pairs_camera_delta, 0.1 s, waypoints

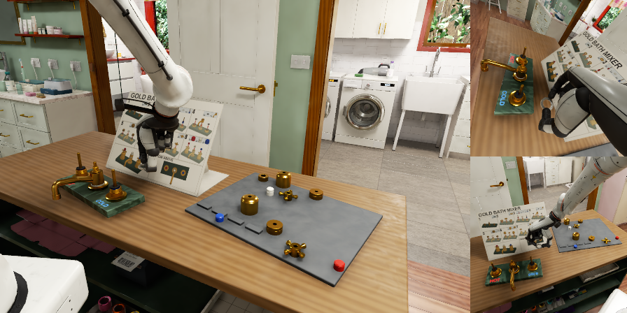R -255 32 884, -15 93 33, -43 -36 83, 17, tips 24 39 155, 25 91 157, 9 63 89, -14 61 80, -31 59 73. Base. Camera 464, 2 -93 -36

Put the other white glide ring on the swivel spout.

position x=-27 y=-1 z=+4 rotation rx=+0.8 ry=+0.5 rz=-1.8 grip=-16 thumb thumb_x=+0 thumb_y=+5 thumb_z=-1 index index_x=+1 index_y=-5 index_z=-2 middle middle_x=+0 middle_y=+0 middle_z=+0 ring ring_x=+0 ring_y=+0 ring_z=+0 little little_x=+1 little_y=+0 little_z=+0 | base forward=-1 left=+0 turn_left=+0.0
